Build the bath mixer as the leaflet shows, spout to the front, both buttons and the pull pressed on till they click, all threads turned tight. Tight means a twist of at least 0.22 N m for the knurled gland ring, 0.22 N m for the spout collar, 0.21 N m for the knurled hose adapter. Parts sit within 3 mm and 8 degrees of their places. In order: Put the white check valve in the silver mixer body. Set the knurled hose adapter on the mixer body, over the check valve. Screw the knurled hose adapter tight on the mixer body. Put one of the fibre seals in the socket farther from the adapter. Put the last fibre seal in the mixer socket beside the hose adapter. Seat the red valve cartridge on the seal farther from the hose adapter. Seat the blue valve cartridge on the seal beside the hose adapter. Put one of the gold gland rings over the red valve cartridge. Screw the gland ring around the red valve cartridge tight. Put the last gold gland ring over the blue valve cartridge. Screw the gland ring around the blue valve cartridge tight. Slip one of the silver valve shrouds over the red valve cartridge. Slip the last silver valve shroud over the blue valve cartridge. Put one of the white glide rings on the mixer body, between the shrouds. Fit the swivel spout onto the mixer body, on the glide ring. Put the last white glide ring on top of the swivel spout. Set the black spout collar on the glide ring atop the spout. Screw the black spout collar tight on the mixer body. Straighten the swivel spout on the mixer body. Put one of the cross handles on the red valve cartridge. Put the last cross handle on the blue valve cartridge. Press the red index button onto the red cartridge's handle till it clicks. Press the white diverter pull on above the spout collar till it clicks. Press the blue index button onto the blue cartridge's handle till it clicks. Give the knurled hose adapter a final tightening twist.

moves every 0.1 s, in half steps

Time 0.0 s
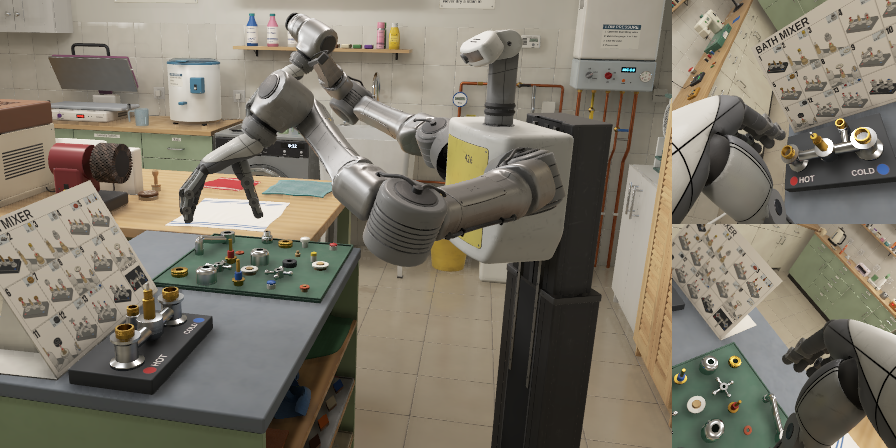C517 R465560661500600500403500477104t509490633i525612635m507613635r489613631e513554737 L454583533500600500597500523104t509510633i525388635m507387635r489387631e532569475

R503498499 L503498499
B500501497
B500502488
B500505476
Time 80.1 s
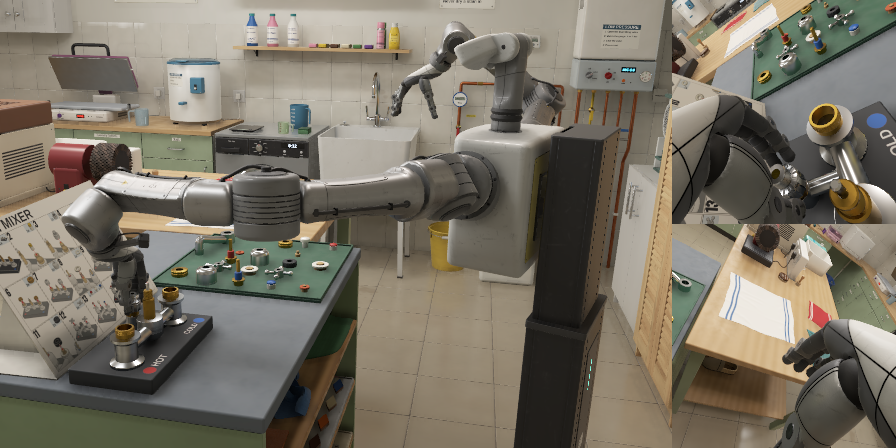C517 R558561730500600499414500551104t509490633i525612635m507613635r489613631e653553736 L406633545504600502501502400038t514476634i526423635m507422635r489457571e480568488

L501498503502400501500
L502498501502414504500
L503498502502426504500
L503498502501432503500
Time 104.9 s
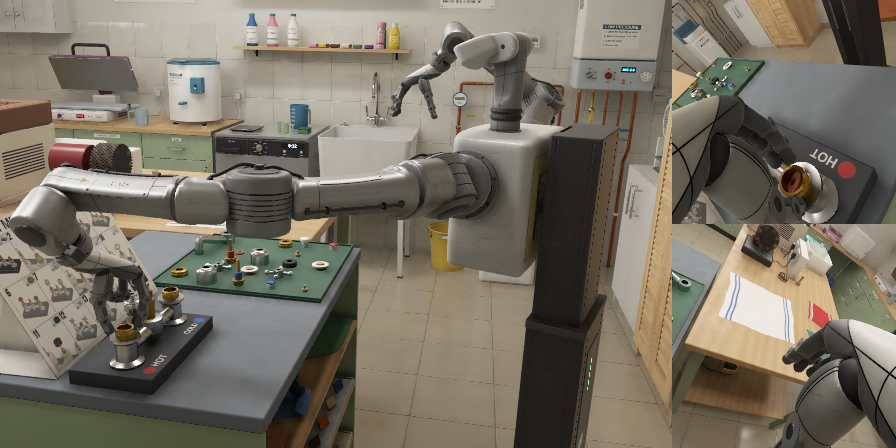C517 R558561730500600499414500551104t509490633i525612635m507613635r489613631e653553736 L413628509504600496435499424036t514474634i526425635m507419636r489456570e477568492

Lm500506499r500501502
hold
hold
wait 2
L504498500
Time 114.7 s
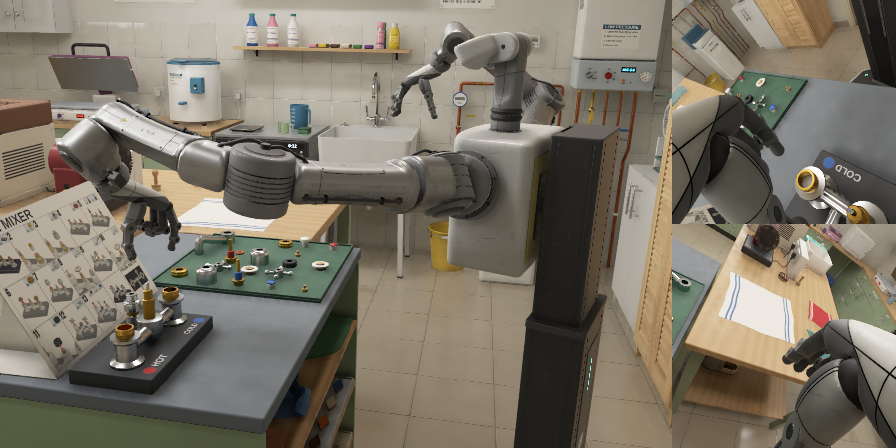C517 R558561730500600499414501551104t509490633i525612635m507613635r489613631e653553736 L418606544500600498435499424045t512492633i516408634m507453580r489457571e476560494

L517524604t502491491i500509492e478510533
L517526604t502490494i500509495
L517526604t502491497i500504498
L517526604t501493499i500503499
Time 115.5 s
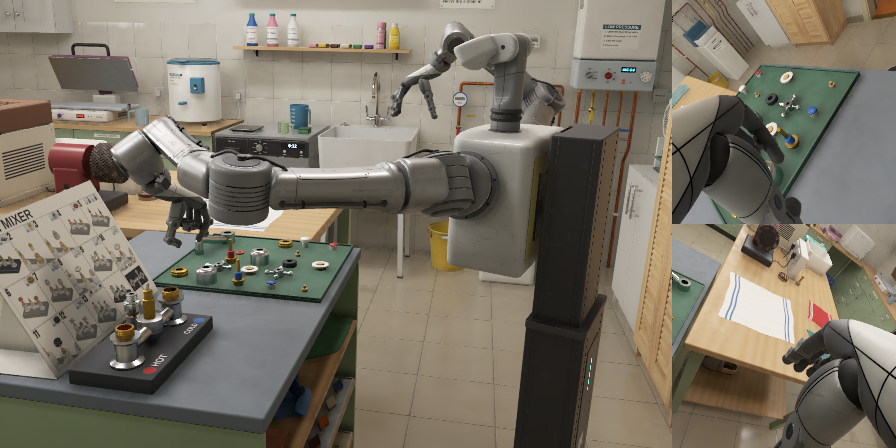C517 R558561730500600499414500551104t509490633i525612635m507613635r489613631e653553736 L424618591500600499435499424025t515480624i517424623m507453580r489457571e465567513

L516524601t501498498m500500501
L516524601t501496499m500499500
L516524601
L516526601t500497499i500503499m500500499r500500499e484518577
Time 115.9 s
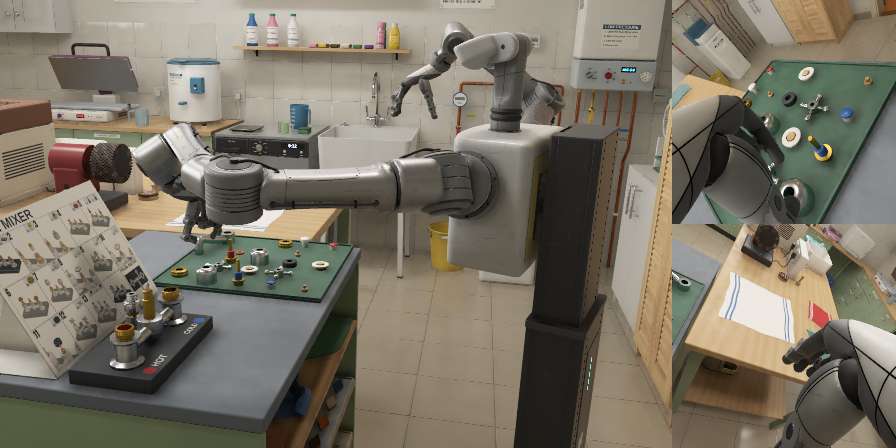C517 R558561730500600499414500551104t509490633i525612635m507613635r489613631e653553736 L428623613501600499435500424022t515477622i517425623m507453580r489457571e461572528

L515526603t500499500i500500501m500501500r501500500e487514583
L516524601i500501500m500500501e490516590
L514524600t500496500i500503499m500500499r500500499e496518588
L514524600t500498500i500499500m500499500r499500500
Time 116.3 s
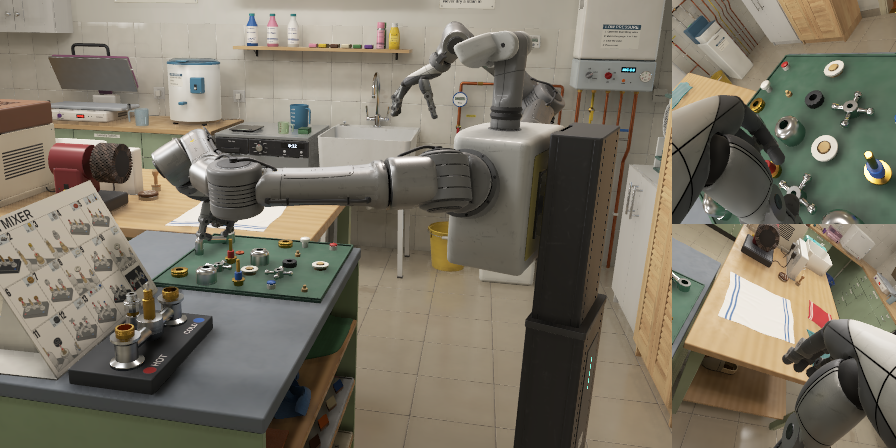C517 R558561730500600499414500551104t509490633i525612635m507613635r489613631e653553736 L431628636501600499435500424019t515475622i517427623m507453580r490457571e459575546

L514526600
L515522603m500500501r500500501
L516524601
L514524600e527508610
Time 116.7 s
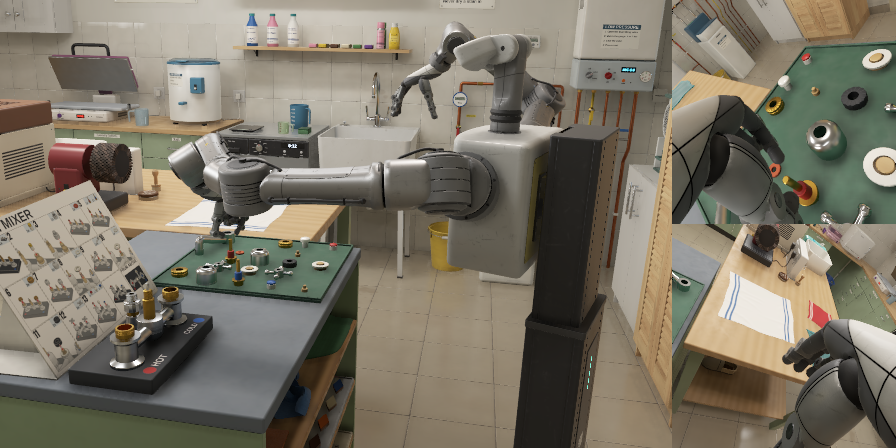C517 R558561730500600499414500551104t509490633i525612635m507613635r489613631e653553735 L434634656501600499435500424019t516474622i517425624m507453580r489457571e461579568

L515524595e536506615
L511520579e539506601
L508518556e536506580
Re499500502 L503512525e524506545
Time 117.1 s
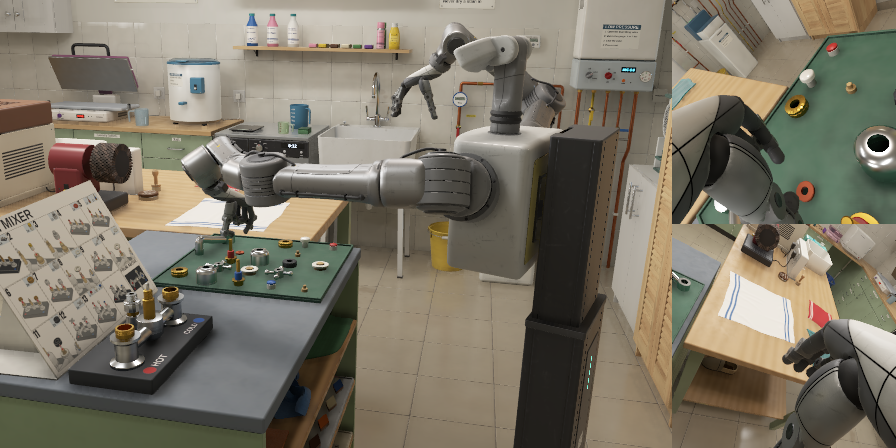C517 R558561730500600499414501551104t509490633i525612635m507613635r489613631e653553735 L437639676501600499435500424019t516474622i517425624m507453580r489457571e468580589

Le513500517
hold
L503502495
hold
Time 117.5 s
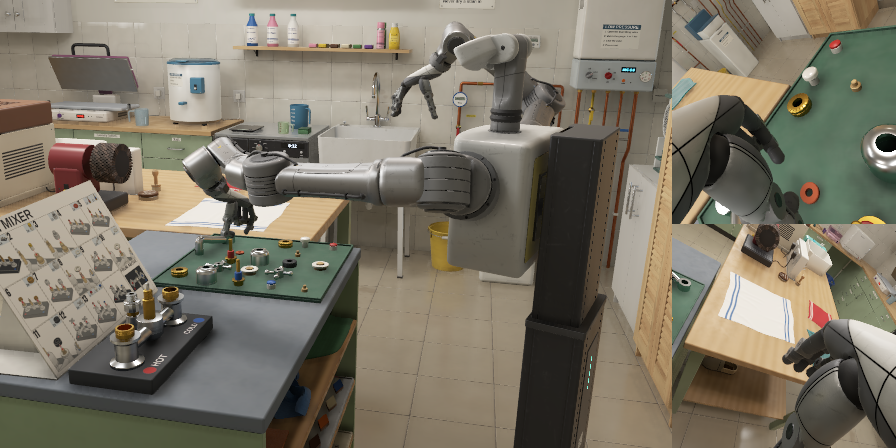C517 R558561730500600499414500551104t509490633i525612635m507613635r489613631e653553735 L437640677500600499435500424019t516474622i517425624m507453580r489457571e469580590

L504500498e508496510
L503518495502498501500e504506509
L501538494
L501548491
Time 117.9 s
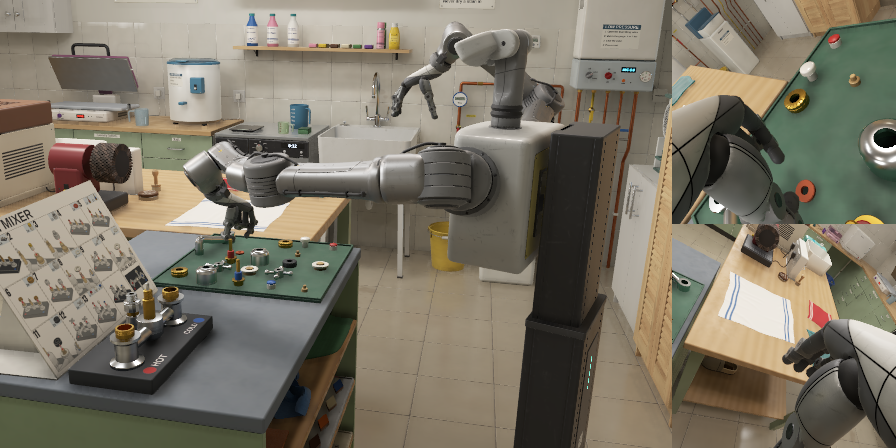C517 R558561730500600499414500551104t509490633i525612635m507613635r489613631e652554736 L437643677500600500436500423019t516474622i517425624m507453580r489457571e469582590

L500540493
L501530494
L503520495
L505510496
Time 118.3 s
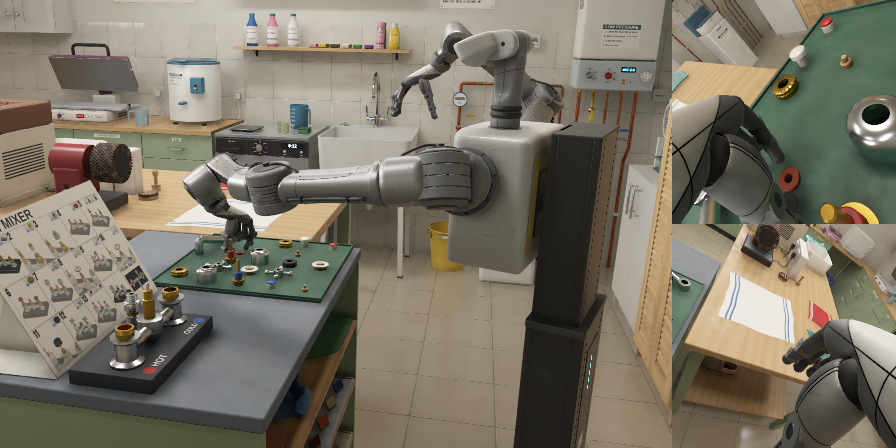C517 R558561730500600499414500551104t509490633i525612635m507613635r489613631e652553736 L436652676500600500436500423019t516474622i517425624m507453580r489457571e470586592

hold
hold
Lt500499500i500502500
Lt501495500i501505500
hold
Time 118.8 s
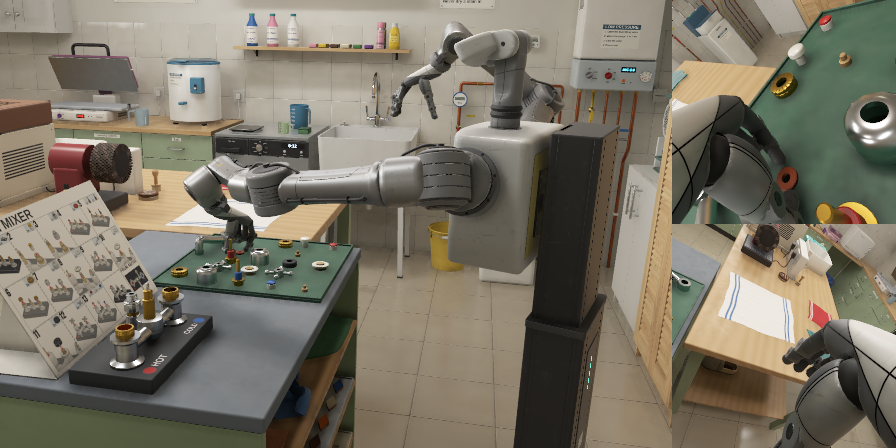C517 R558561730500600499414500551104t509490633i525612635m507613635r489613631e652553736 L437652676500600500436500423015t516471622i518428624m507453580r489457571e470586592

Lt501495500i501505500
Lt501496500i500505500
Lt501496500i500505500
Lt501496500i500505500
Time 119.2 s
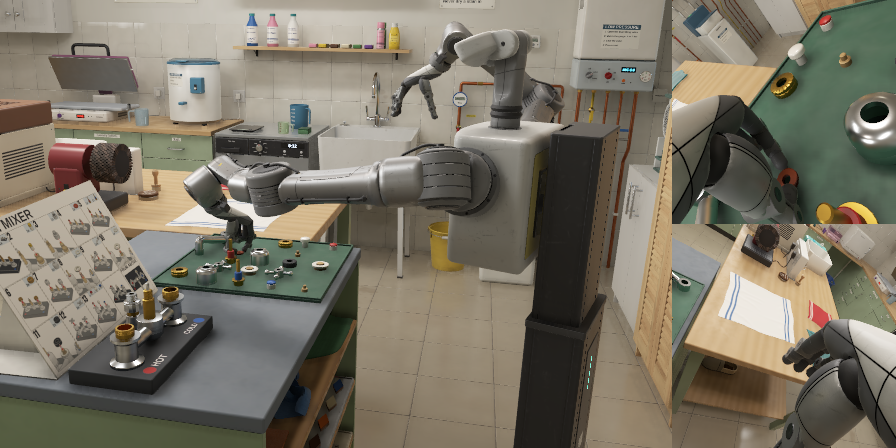C517 R558561730500600499414500551104t509490633i525612635m507613635r489613631e652553736 L437652676500600500436500423008t517467622i518433624m507453580r489457571e470586592

Lt500500501i500501500
Lt500497499i500503498m500500499r500500499
L502498497t500495498i501505497m500500496r500500497
L502496497
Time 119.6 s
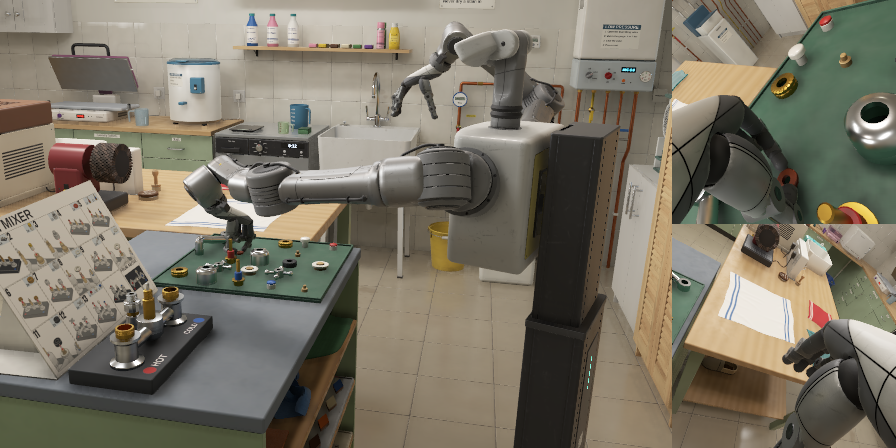C517 R558561730500600499414500551104t509490633i525612635m507613635r489613631e652553736 L436652676500600500436500423007t517467622i518434623m507453578r489457569e470586592

L502490497t501494498i501505499m500500496r500500497
L503480495m500500497r500500497
L503468495m500500497r500500497
L502460497t500495499m500500497r500500497
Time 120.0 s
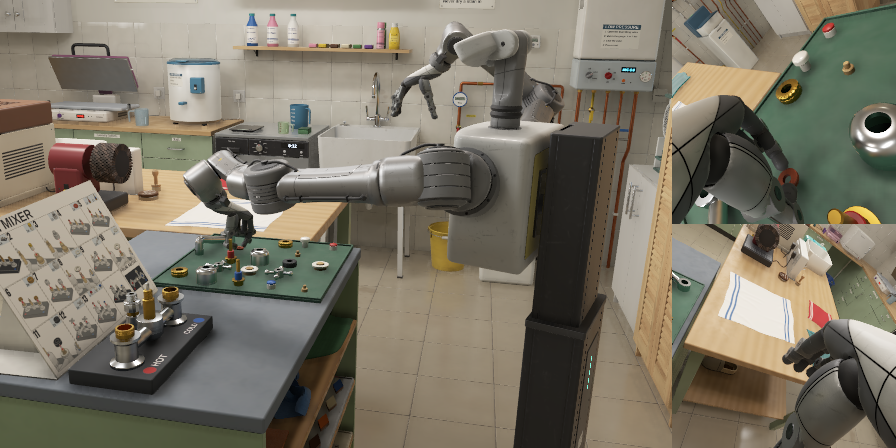C517 R558561730500600499414500551104t509490633i525612635m507613635r489613631e652553736 L436647676500600500436500423006t517466622i519434624m507453574r489456566e469585590

L502470497i500505498m500500497r500499497
Lt500497499i500503498m500499498
Lm500499500r500499500
Lm500500501
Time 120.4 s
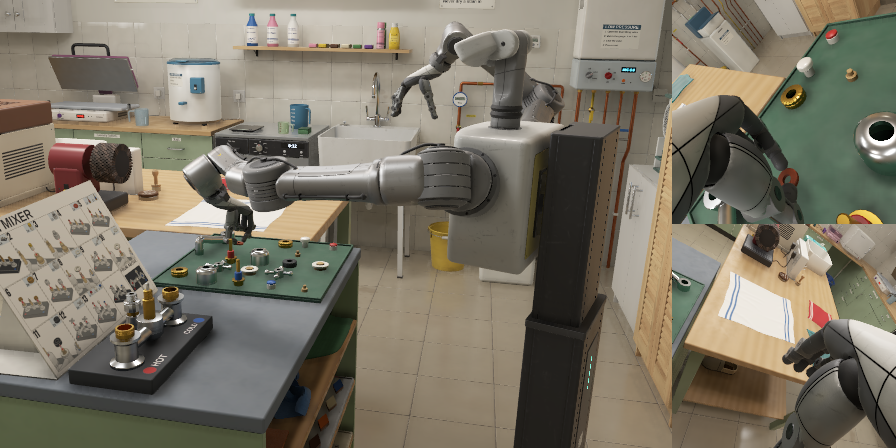C517 R558561730500600499414501551104t509490633i525612635m507613635r489613631e652553736 L436645676500600500436500423007t517466622i518434624m507452572r489455564e469583590

Lm500500502r500500501
hold
L503496495
L504496493
hold
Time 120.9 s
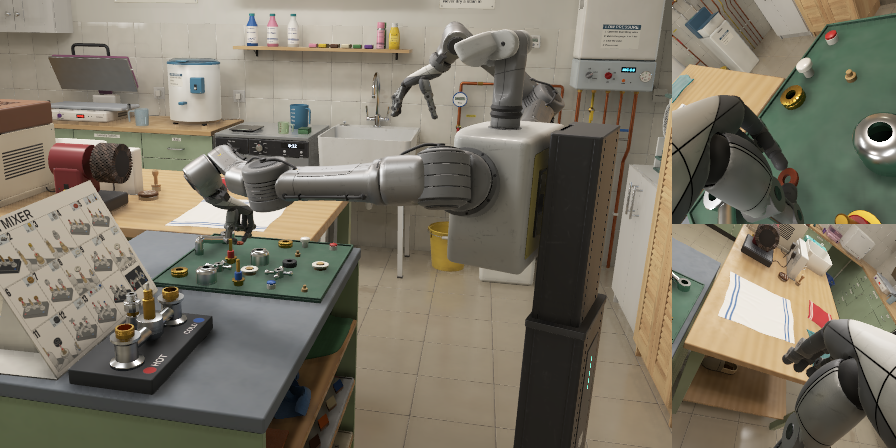C517 R558561730500600499414500551104t509490633i525612635m507613635r489613631e652553736 L437645676500600500436500423007t517466622i518434624m507452573r489455564e469583589

hold
hold
L501470494
L500440488e492468490
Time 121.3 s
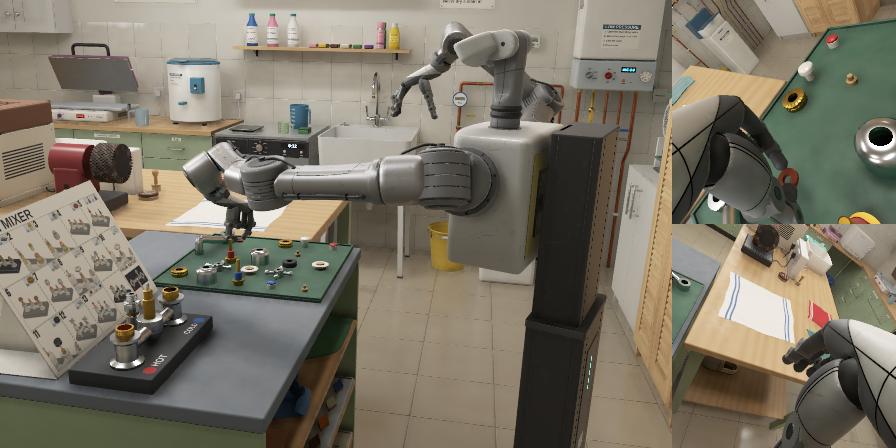C517 R558561730500600499414501551104t509490633i525612635m507613635r489613631e652553736 L437641676500600500436500423007t517466622i518434624m507452573r489455564e468582588

L498426464502504501500e479458462
L497432435501508498500
L492452409501510498500
L489476395500512500500
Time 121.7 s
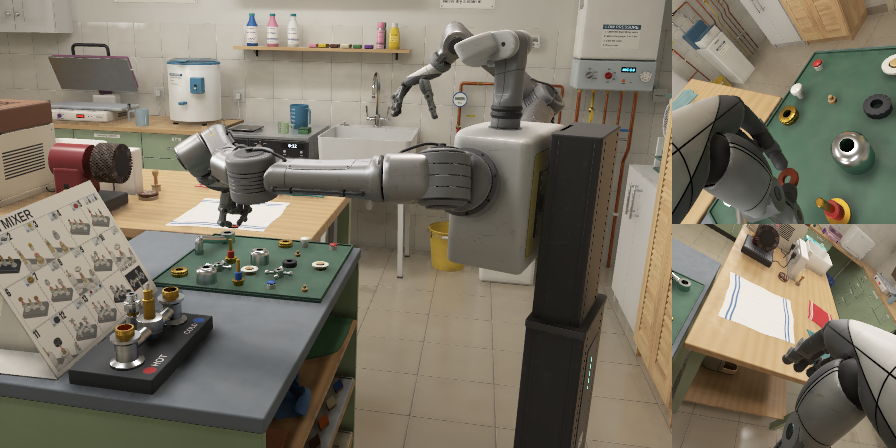C517 R558561730500600499414500551104t509490633i525612635m507613635r489613631e652553736 L435629664499600501432500426007t517466622i518434624m507452573r489455564e462575574

L488492388498514499500t500496499r500500501
L488494388499514497500t500496499i501504499e488498420
L489494386499514497500t500495499i501505499m500500499r500499499e491496422
L489494386499514497500t500495498i501505498m500500498r500499498e496494421
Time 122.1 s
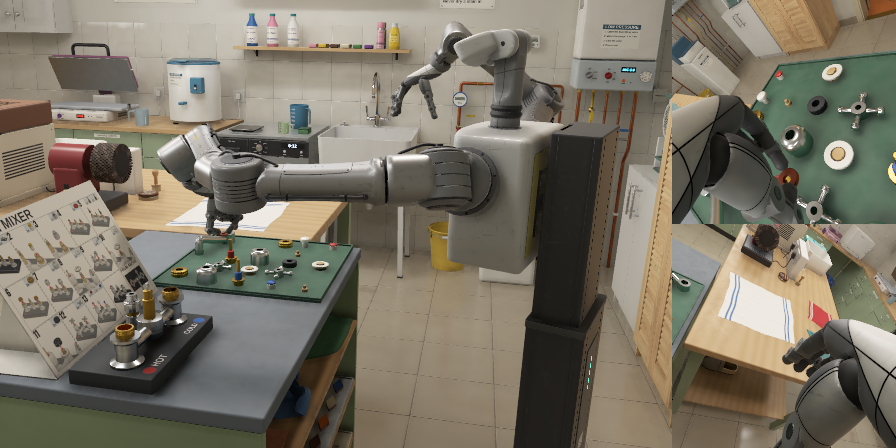C517 R558561730500600499414500551104t509490633i525612635m507613635r489613631e652554736 L432627638499600501424500434007t517466622i519434624m507452573r489455564e459574554

L489496386499514497500t500495498m500500497r500499498
L488494388498514499500t500495498r500500498
L488494388498514499500t500494499
L488496385498514499500
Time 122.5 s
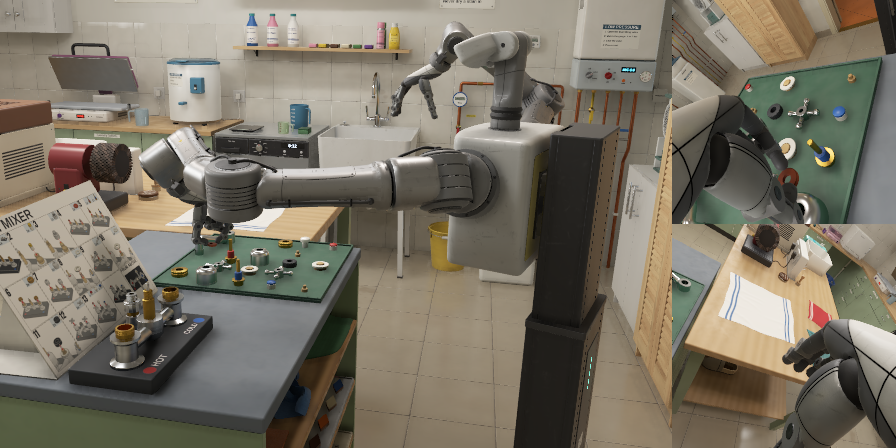C517 R558561730500600499414500551104t509490633i525612635m507613635r489613631e652554736 L430626615499600501418500442007t517466622i519434624m507452570r489455562e459574536

L489494386499514497500e512488435
L489494386499514497500
L488494388498514499500
L488496388498514499500
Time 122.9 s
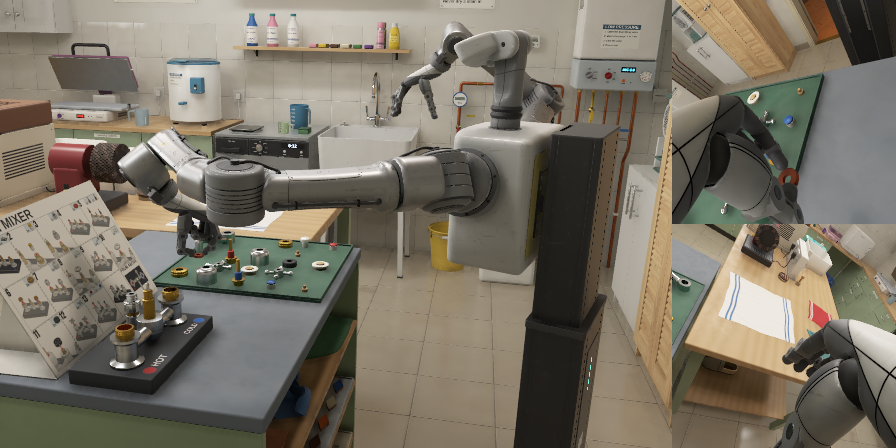C517 R558561730500600499414500551104t509490633i525612635m507613635r489613631e652554736 L427625594500600501413500450007t517466623i519433624m507452570r489455562e462571521

L488496388498514499500
L488494388498514499500e515490455
L489494386498514499500e516484458
L490494389500514500500
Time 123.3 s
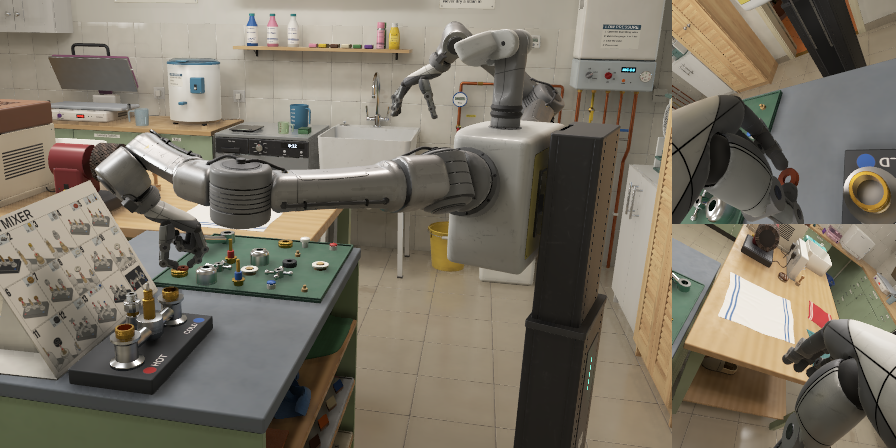C517 R558561730500600499414500551104t509490633i525612635m507613635r489613631e652554736 L424624570500600501409500459007t517466623i519433624m507452570r489455562e467568510

L491498399500512500500
L491502415498510499500
L494510448
L500518481
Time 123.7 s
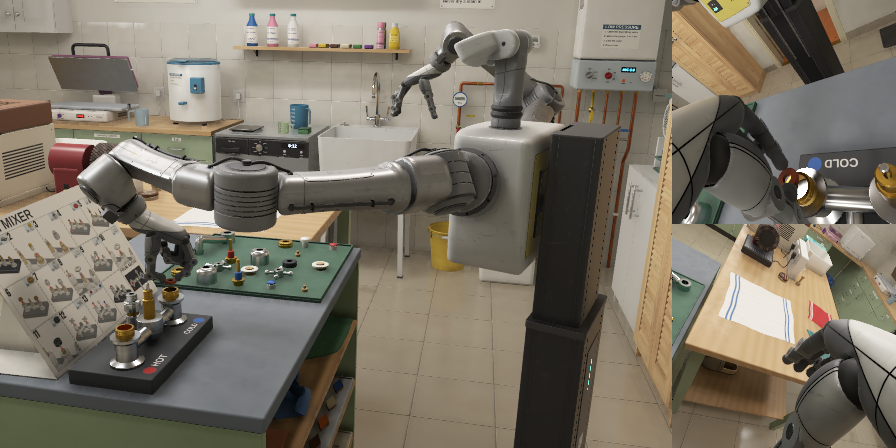C517 R558561730500600499414500551104t509490633i525612635m507613635r489613631e652554736 L422625553501600501406501465007t517466623i519433624m507452570r489455562e470568503

L501518498t500495498
L502514501t500497498i500504499m500500501r500500501
Lm500500502r500500502
hold
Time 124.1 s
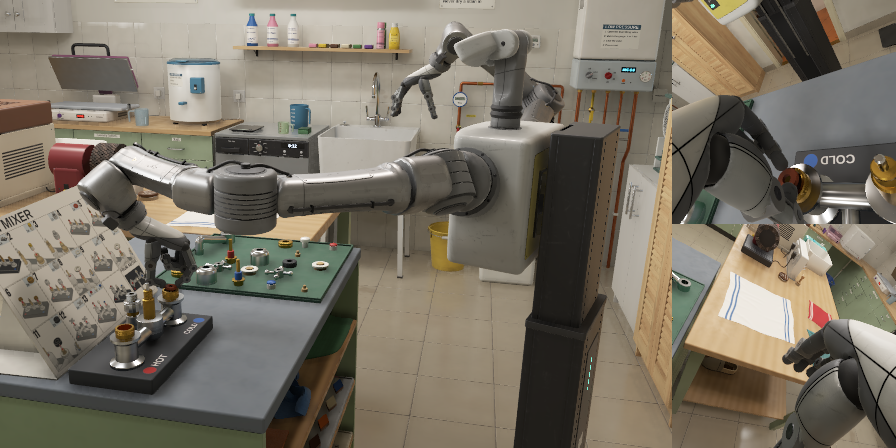C517 R558561730500600499414500551104t509490633i525612635m507613635r489613631e652554736 L422628553501600500406501465007t517466622i518433624m507452571r489455563e470569503

Lm500500502r500501502
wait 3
L502500501
hold
hold
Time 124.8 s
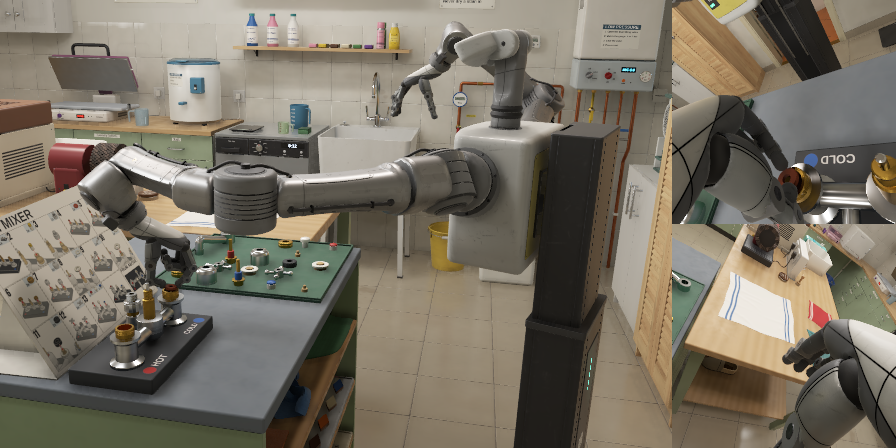C517 R558561730500600499414500551104t509490633i525612635m507613635r489613631e652554736 L422628553501600500406501465007t517466622i518434624m507453573r489456565e470570504

hold
L499496497507502492500
L498496496514502485500
L498498499512500488500
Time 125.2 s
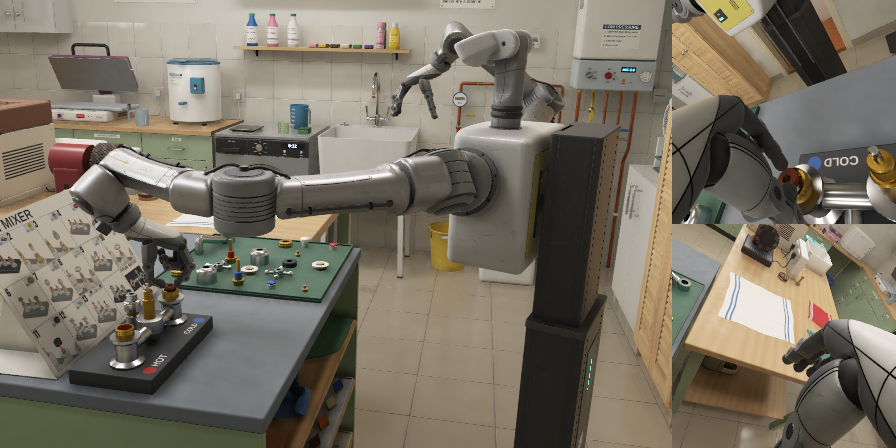C517 R558561730500600499414500551104t509490633i525612635m507613635r489613631e652554736 L422628553507600506406509466007t517466622i518434624m507453573r489456565e469571505

L501502498
L503500499501500498500
L503498499
hold
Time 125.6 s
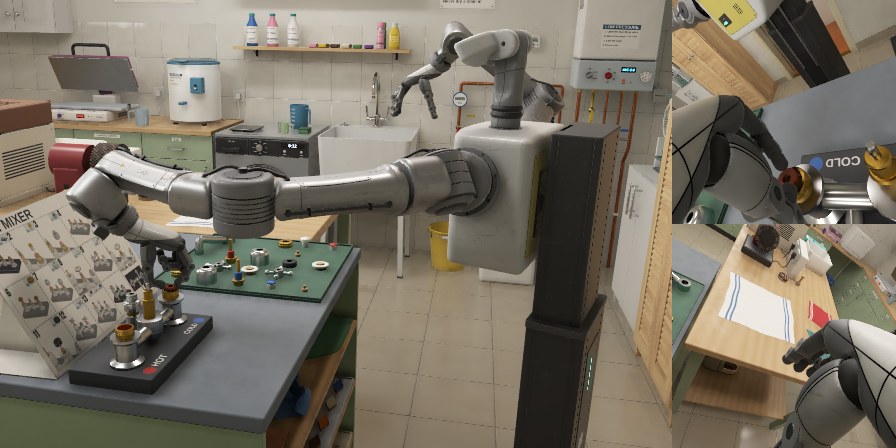C517 R558561730500600499414500551104t509490633i525612635m507613635r489613631e652554736 L422628553509599507406511466007t517466622i518434624m507453573r489456565e468572506

hold
L502500497
L504502498
L504504498
L503504499t500498500i501503499
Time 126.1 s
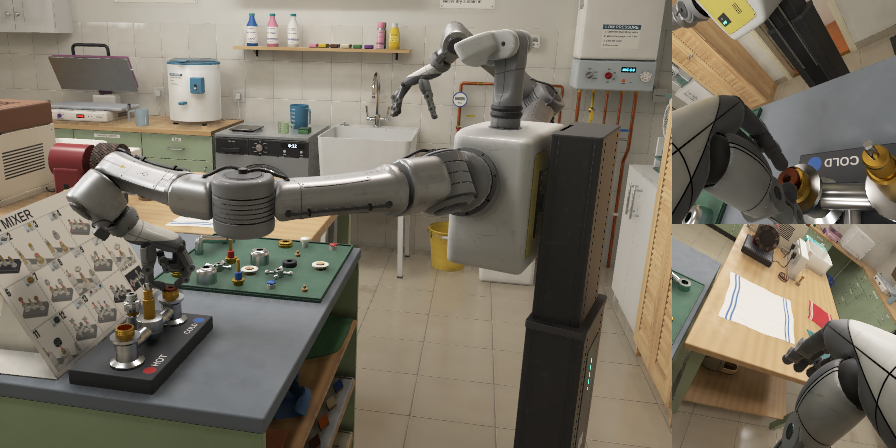C517 R558561730500600499414500551104t509490633i525612635m507613635r489613631e652554736 L422629553509599507406511466007t517466622i518434624m507453573r489456565e468572506

Lt500499500i500501500
Lt500501500i500499500
hold
Lt500502500i500498500
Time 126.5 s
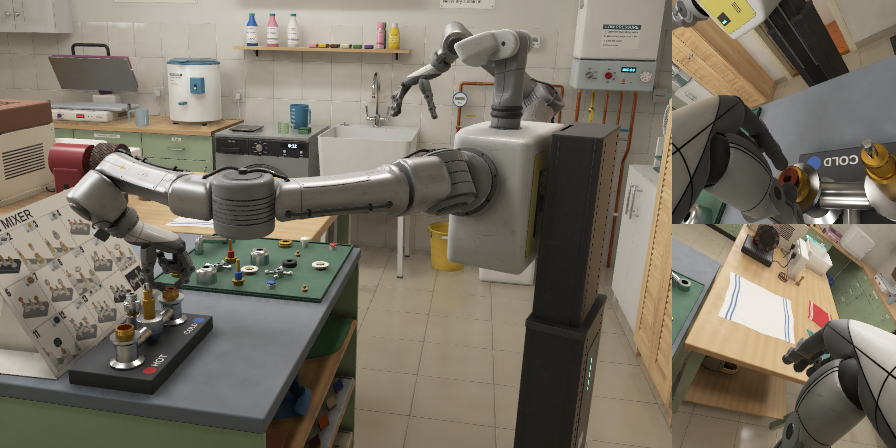C517 R558561730500600499414500551104t509490633i525612635m507613635r489613631e652554736 L422629553509599507406511466007t517466622i518433624m507452573r489456565e468572506

hold
Lt499504500i499496500
Lt499509500i499492499m500500502r500500502
Lt498511501m500501505r500501504
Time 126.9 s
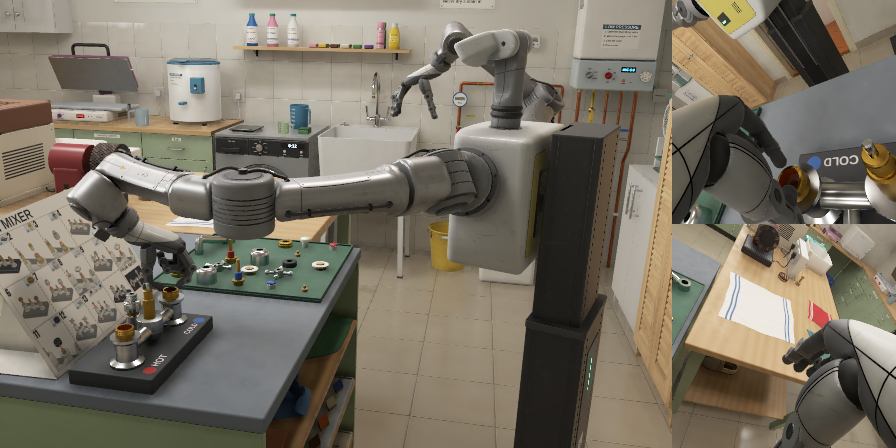C517 R558561730500600499414500551104t509490633i525612635m507613635r489613631e652554736 L422629553509599507406511466013t516470621i518428624m507453573r489456565e468572506

Lm500500505r500501505
Lt500501501i500499500m500500504
Lt501497500r500500502
Lm500500502r500500501
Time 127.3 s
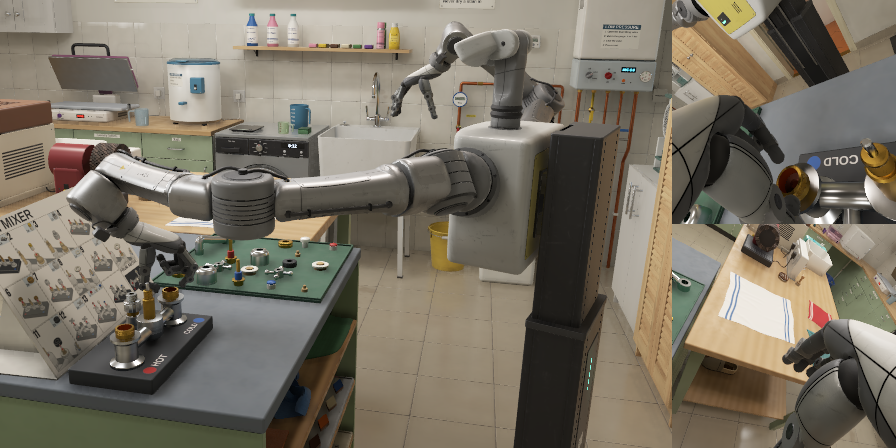C517 R558561730500600499414500551104t509490633i525612635m507613635r489613631e652554736 L422629553509599507406511466021t515476622i517424624m507453579r489457570e468572506

Lr500500501
hold
L501496498
L501480498
L503460499
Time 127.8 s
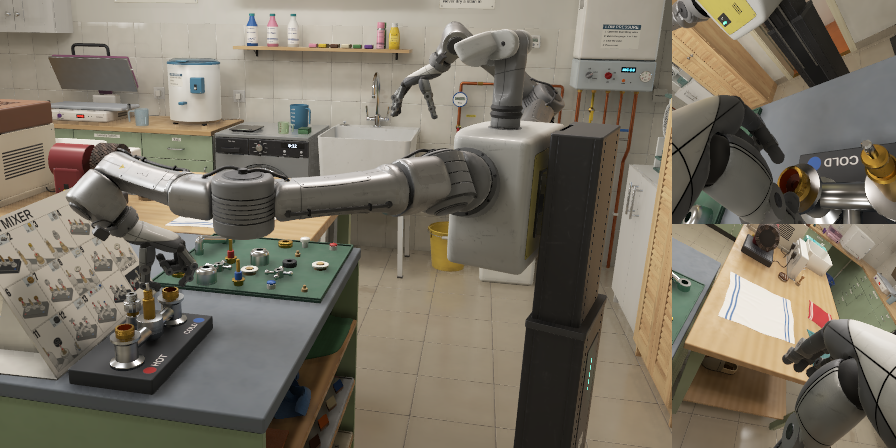C517 R558561730500600499414501551104t509490633i525612635m507613635r489613631e652554736 L422628553509599507406511466020t516474622i517424624m507453580r489457571e468572506

L503442499e497468505
L503432499e499464506
L503438499e499474506
L503456499e499488506
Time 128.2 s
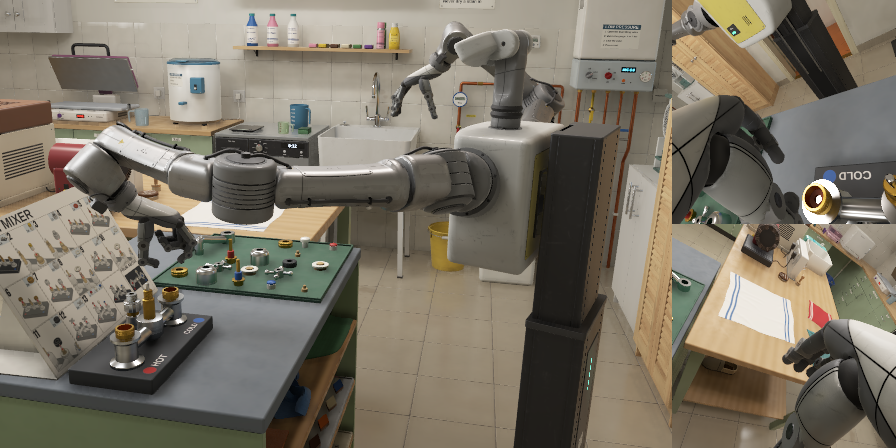C517 R558561730500600499414500551104t509490633i525612635m507613635r489613631e652554736 L422615553508599507406510466020t516474622i517424624m507453580r489457571e469565506

L503476499
hold
L501498498
hold
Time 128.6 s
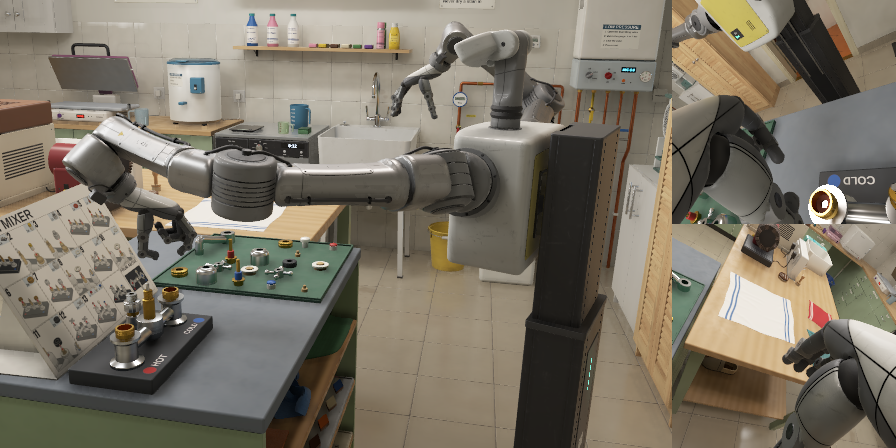C517 R558561730500600499414500551104t509490633i525612635m507613635r489613631e652554736 L422612553509599507406511466020t516474622i517424624m507453580r489457571e469564506

L503498499
Lt499502503i500496504m500500504
Lt497512510i501484511m499495524
Lt495525512i504472512m498470547
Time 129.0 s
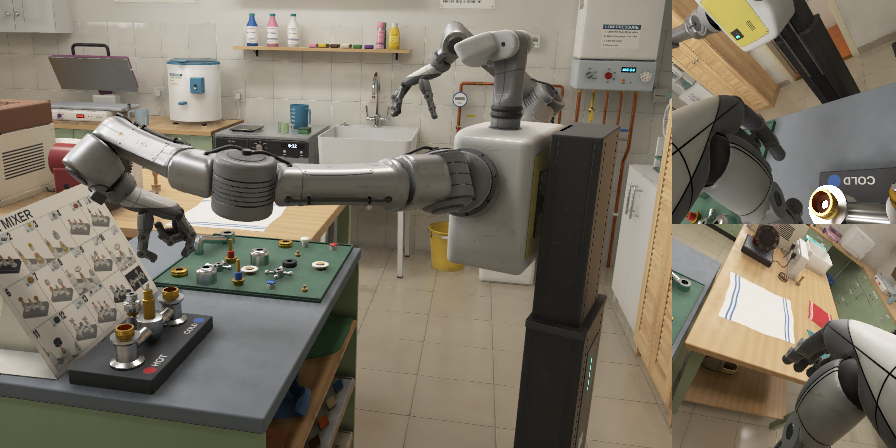C517 R558561730500600499414500551104t509490633i525612635m507613635r489613631e652554736 L422612553509599507406511466034t514482630i517412633m507451597r489457571e469564506

Lt495529507i505474506m498444547
Lt496523501i506483500m499447527
Li505493498m503464506
Lm502484500
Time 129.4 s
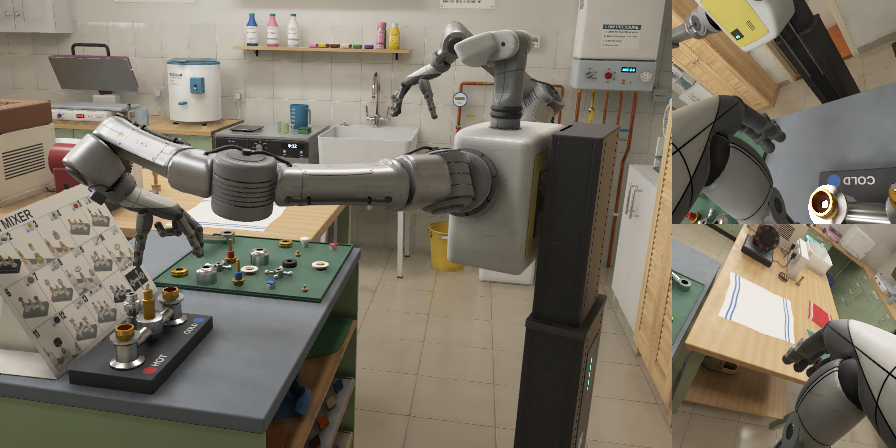C517 R558561730500600499414500551104t509490633i525612635m507613635r489613631e652554736 L422612553509599507406511466102t509509633i525389635m506392635r489457571e469564506

Lm502493500
L503494499
L502476504
L503460514t500497501i500504501m500502500e496476514
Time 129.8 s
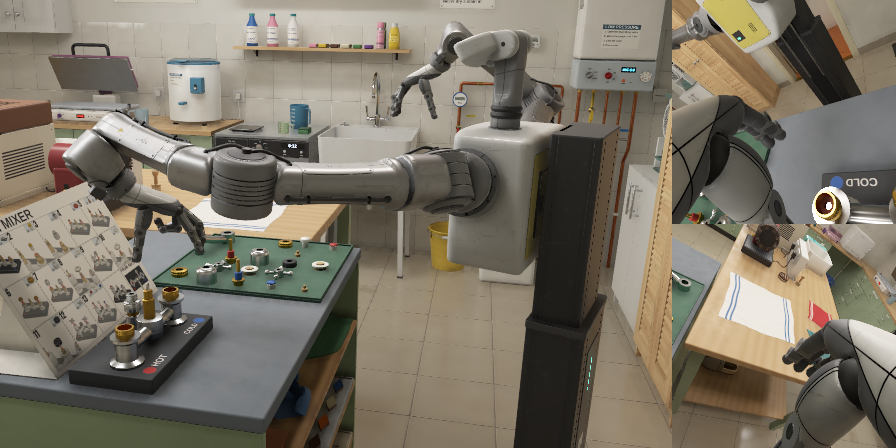C517 R558561730500600499414500551104t509490633i525612635m507613635r489613631e652554736 L422609554509599507406511467104t509510633i525388635m507387635r489457571e469563506

L508476549499496502500t501493501i500507501m500505500e490478524
L511502582t502490501i500510501m500508500
L513518599496496502500t502490500i500510500m500510500
L512522601498494503500t501492499i500510499m500511500
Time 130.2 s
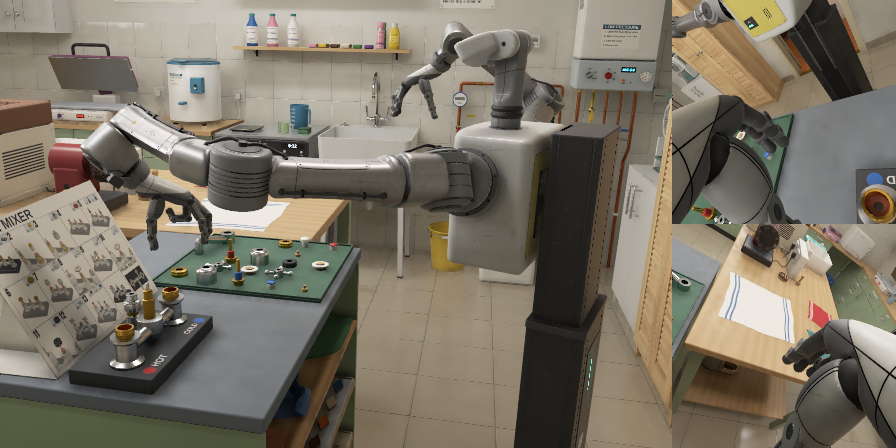C517 R558561730500600499414501551104t509490633i525612635m507613635r489613631e652554736 L424610571507600505407508464082t511498634i525401636m507398635r489457571e466562512

L514522600499494502500t501492500i500509500m500511500
L514520600499494502500t501491500i500509500m500511500
L514520600t502490500i500510500m500510500e484512561
L514520600500496504500t502490500i500511500m500510500e482508564
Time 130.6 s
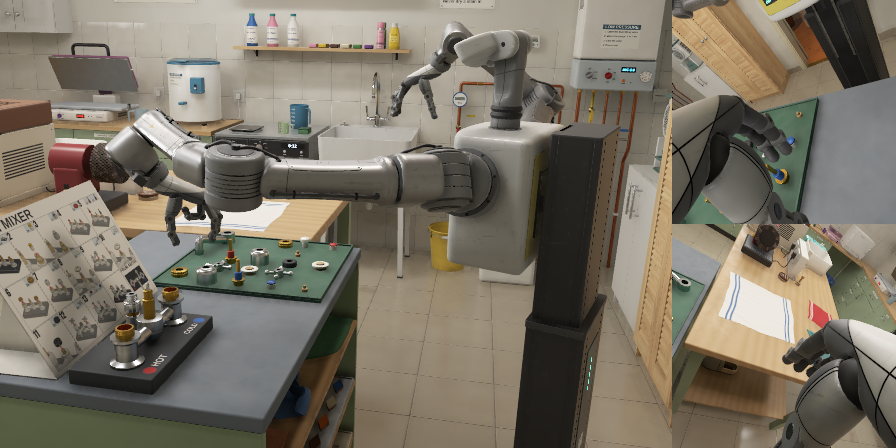C517 R558561730500600499414501551104t509490633i525612635m507613635r489613631e652554736 L427615593506600504409507460058t512487634i525414636m507412635r489457571e462565524

L513520602500494504500t502491500i500511500m500511500e486510566
L513520602501494503500t502491500i500511500m500511500
L513520599499494502500t502491500i500506500m500511500
L513520599498494503500t501492500i500505500m500505500
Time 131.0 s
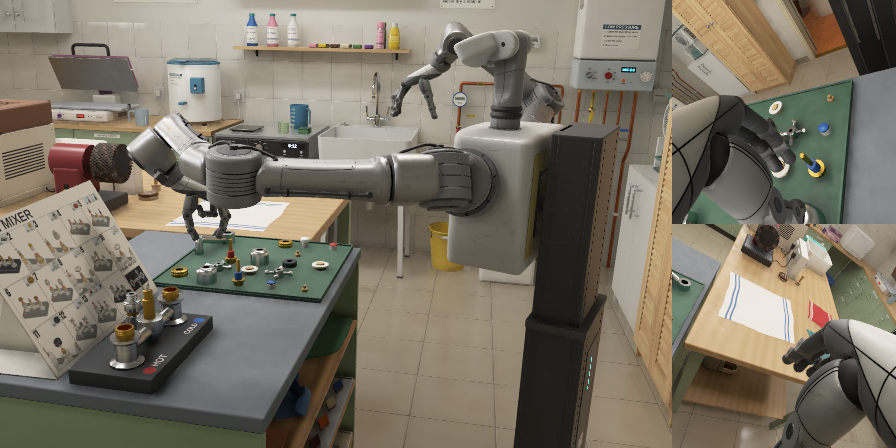C517 R558561730500600499414500551104t509490633i525612635m507613635r489613631e652554736 L429619615504600502410505456034t514475634i525425636m507425636r489457571e459568539

L513520599t500497500m500503500
L513520599500496504500i500501500e498510588
L513522599500494504500t500497499i500503499m500503499r500500499e503508591
L513522599500494504500t500499500i500500499m500501500r500500501e512508601
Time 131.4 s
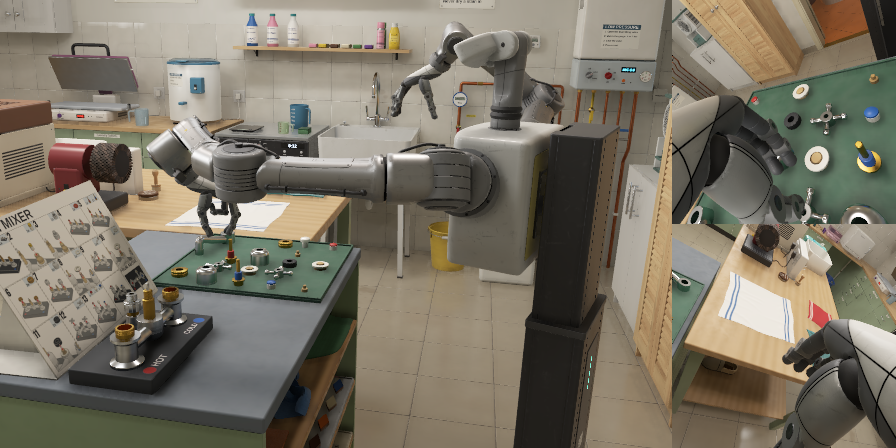C517 R558561730500600499414501551104t509490633i525612635m507613635r489613631e652554736 L432624637502600501412502453027t515472634i525429635m507428635r489457571e459570557

L511520598499496502500t500499500i500501500m500501500r500500501
L510518595501496503500t500496499i500502500m500502499r500500499
L510520576500496504500t500494499m500503499r500500497
L507518554500496504500t500500501i500499500m500499500r500499500
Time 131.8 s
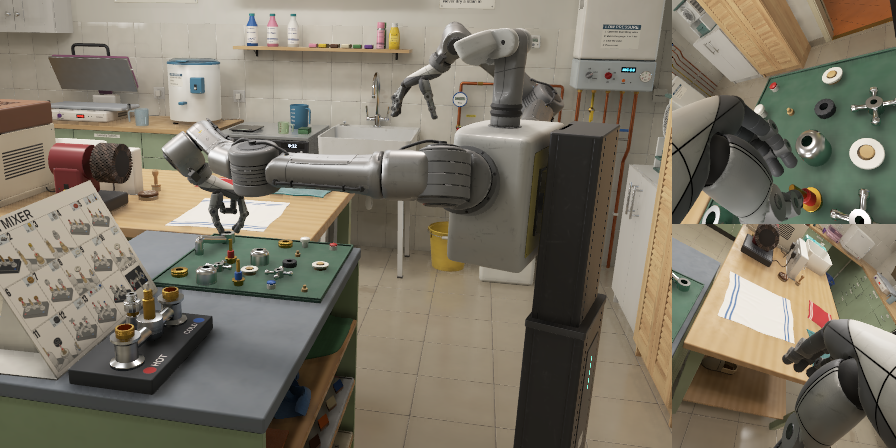C517 R558561731500600499414501551104t509490633i525612635m507613635r489613631e652554736 L434629656501600499413500451021t516468633i525430635m507430634r489457570e463572578

L503510525r500500501
hold
Lt500501500i500499500
hold
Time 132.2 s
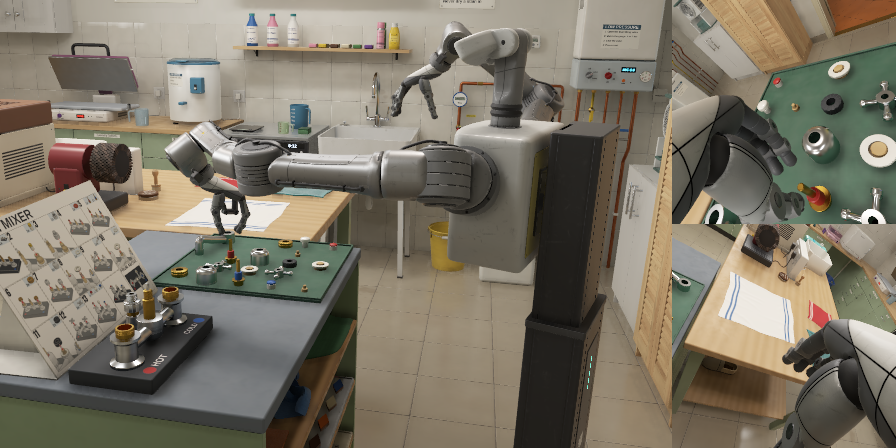C517 R558561730500600499414500551104t509490633i525612635m507613635r489613631e652553736 L434630658500600500413500450027t515471635i525428635m507428635r489457571e465573582

hold
hold
L503498495
hold
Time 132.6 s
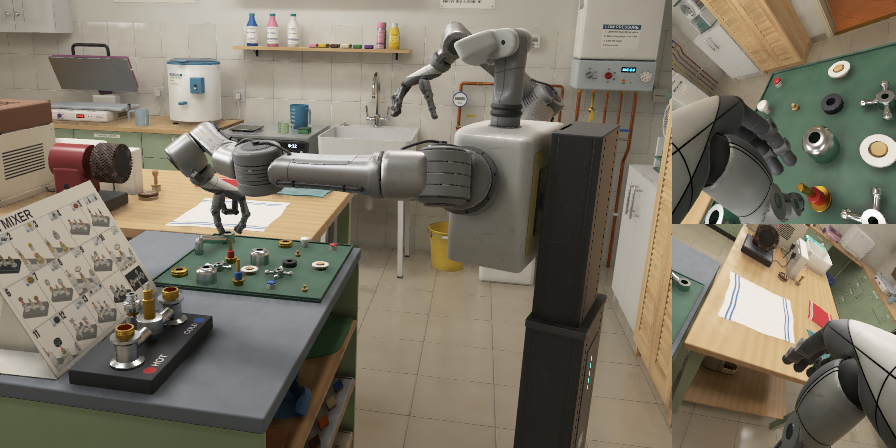C517 R558561730500600499414500551104t509490633i525612635m507613635r489613631e652554736 L434630658500600500413500450027t515471634i525428635m507428635r489457571e465573582

hold
hold
hold
L502524497
L502550497
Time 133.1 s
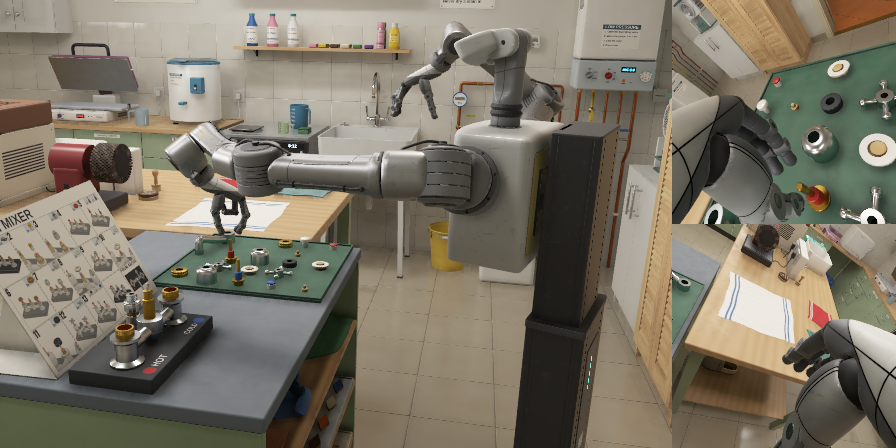C517 R558561730500600499414500551104t509490633i525612635m507613635r489613631e652554736 L434632658500600500413500450027t515471634i525428635m507428635r489457571e465574582

L502562497501500498500
L502558497
L502544497
L503528495
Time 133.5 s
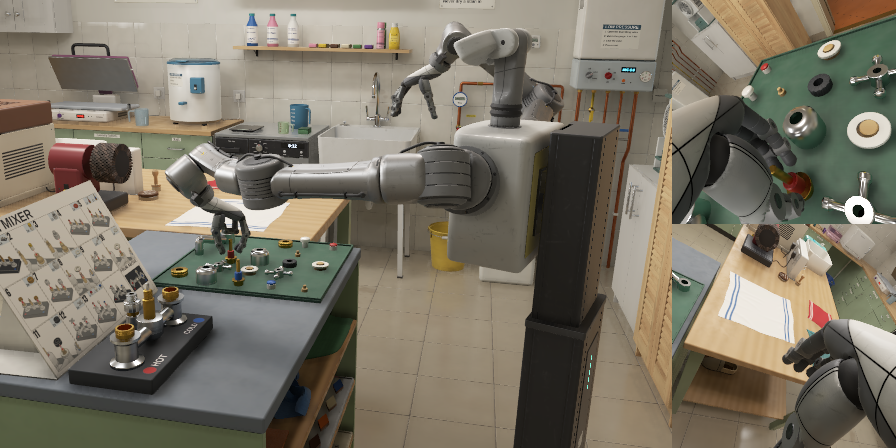C517 R558561730500600499414500551104t509490633i525612635m507613635r489613631e652554736 L434644658501600500413501450027t515471634i525428635m507428635r489457571e466581584

L505510496
hold
L502498497
Lt500498500i500501500m500501500
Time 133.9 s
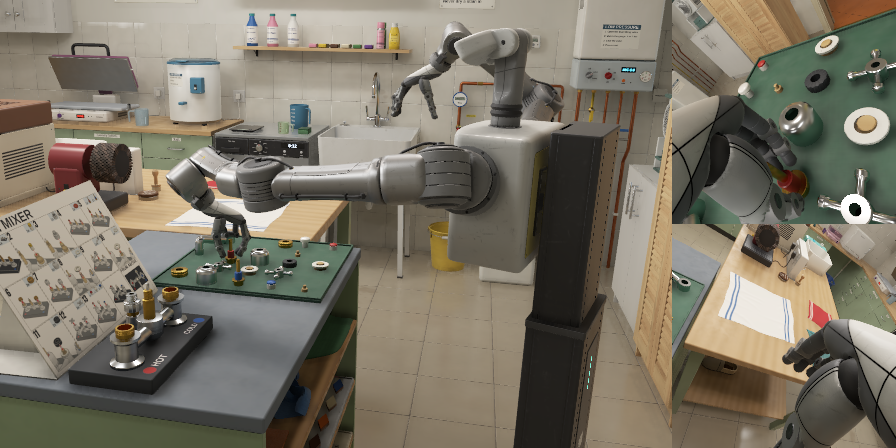C517 R558561730500600499414500551104t509490633i525612635m507613635r489613631e652554736 L434646658501600500413501450027t515471634i525428635m507428635r489457571e467582584

L502498497t501494500i500504500m500504500
hold
Lt501495500i500504500m500504500
Lt501496500i500504500m500504500
